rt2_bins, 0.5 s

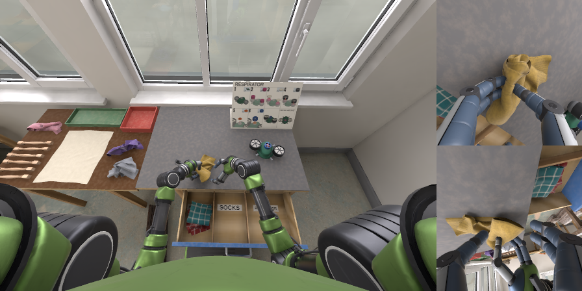R 421 17 829, -7 65 -76, -99 5 14, 70, tips 0 -44 146, 12 43 147, -12 43 147. L 446 114 805, 30 -23 -92, 73 -56 38, 9, tips 0 13 144, 12 -12 148, -12 -15 146. Base. Head 0 57. Camera 101 0 1601, 54 0 -84, 0 -100 0

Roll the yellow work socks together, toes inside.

0 130 125 129 128 128 128 113 128 128 128 128 128 128 128 128 128 134 127 136 175 186 146 254 128 128 128 128 128 128 128 128 128 128 128 128 128 128
